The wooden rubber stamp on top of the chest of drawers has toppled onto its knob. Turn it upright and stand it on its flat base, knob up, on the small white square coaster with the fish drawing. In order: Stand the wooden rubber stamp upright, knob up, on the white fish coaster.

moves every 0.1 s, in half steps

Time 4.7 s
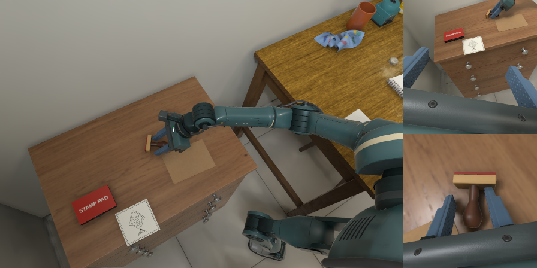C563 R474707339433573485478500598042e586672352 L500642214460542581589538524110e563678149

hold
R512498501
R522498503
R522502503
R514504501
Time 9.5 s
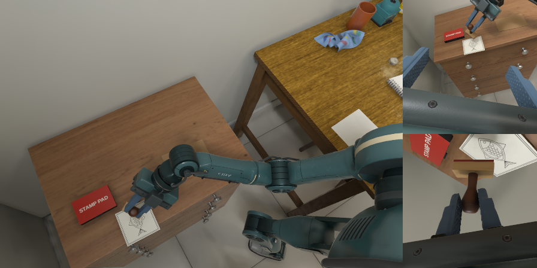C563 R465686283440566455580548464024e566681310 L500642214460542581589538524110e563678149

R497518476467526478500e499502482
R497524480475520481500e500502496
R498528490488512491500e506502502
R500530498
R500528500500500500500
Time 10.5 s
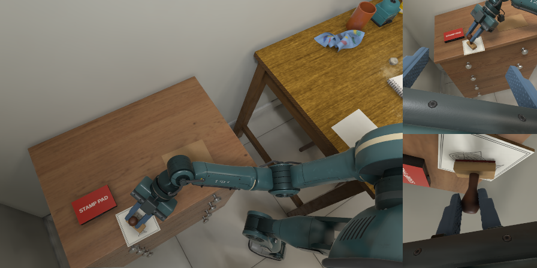C563 R464696279441565452578529444024e568683308 L500642214460542581589538524110e563678149

hold
R502508500500500498513
hold
hold
hold
R506490506500500500519
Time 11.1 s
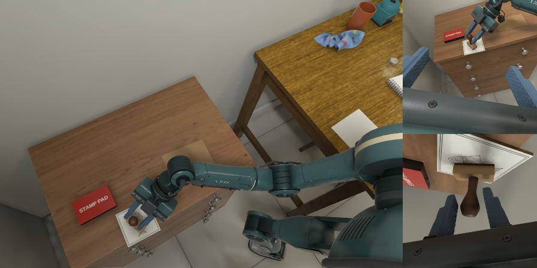C563 R465697279442566452578528444037e568683307 L500642214460542581589538524110e563678149

R517474513
R531462527
R546456538
R556458545
R560458547
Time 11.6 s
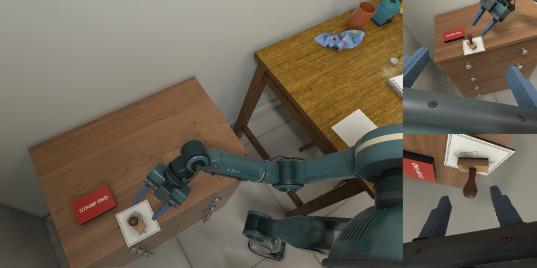C563 R475687287441566452578528444056e574685313 L500642214460542581589538524110e563678149

R552466544
R540476532
R525486519
R510494508
hold
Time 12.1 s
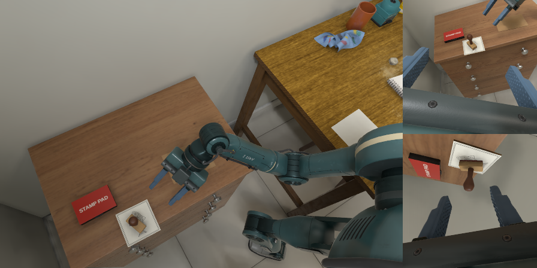C563 R484681294442566452578528444056e579686318 L500642214460542581589538524110e563678149

hold
hold
hold
hold
hold
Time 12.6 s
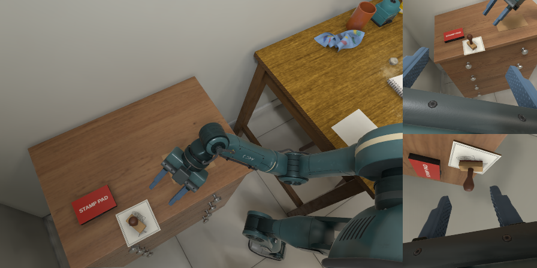C563 R484681294442566452578528444056e579686318 L500642214460542581589538524110e563678149

hold
hold
hold
hold
hold
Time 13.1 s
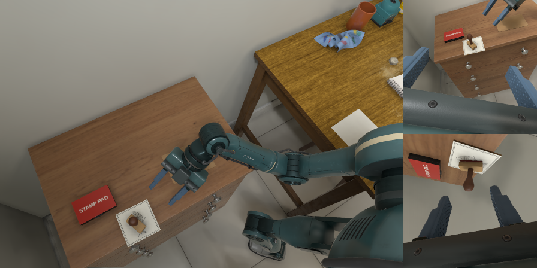C563 R484681294442566452578528444056e579686318 L500642214460542581589538524110e563678149

done
